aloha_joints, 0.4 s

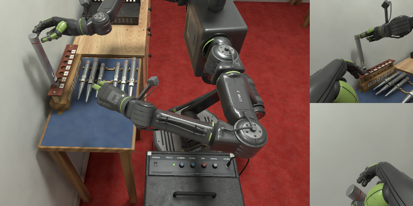R joints 105 6 -100 79 -159 71 -2, 680 75 1160, 79 59 -14, 60 -80 0, 38, tips 15 20 125, 24 73 125, 7 73 126, -9 40 66, -21 39 59. L joints 97 90 -91 113 139 -37 -21, 442 276 1050, 14 -63 -76, -82 36 -45, 69, tips 15 -5 124, 24 -88 126, 6 -89 125, -10 -40 66, -21 -39 60. Torso joints 361. Base. Camera 356 858 1717, -8 -61 -79, -99 11 1
[1.692, 1.578, -1.597, 1.966, 2.420, -0.639, -0.362, 0.71, 0.015, -0.005, 0.124, 0.024, -0.088, 0.126, 0.006, -0.089, 0.125, -0.010, -0.040, 0.066, -0.021, -0.039, 0.060, 1.825, 0.104, -1.740, 1.384, -2.778, 1.246, -0.032, 0.39, 0.015, 0.020, 0.125, 0.024, 0.073, 0.125, 0.007, 0.073, 0.126, -0.009, 0.040, 0.066, -0.021, 0.039, 0.059, 0.361, 0.000, 0.000, 0.000]

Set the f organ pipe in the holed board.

[1.691, 1.578, -1.597, 1.965, 2.421, -0.639, -0.364, 0.72, 0.015, -0.005, 0.124, 0.024, -0.089, 0.126, 0.006, -0.089, 0.125, -0.010, -0.040, 0.065, -0.021, -0.039, 0.060, 1.841, 0.145, -1.733, 1.459, -2.771, 1.279, -0.030, 0.38, 0.015, 0.021, 0.124, 0.024, 0.072, 0.125, 0.007, 0.073, 0.126, -0.009, 0.040, 0.066, -0.021, 0.039, 0.059, 0.361, 0.000, 0.000, 0.000]
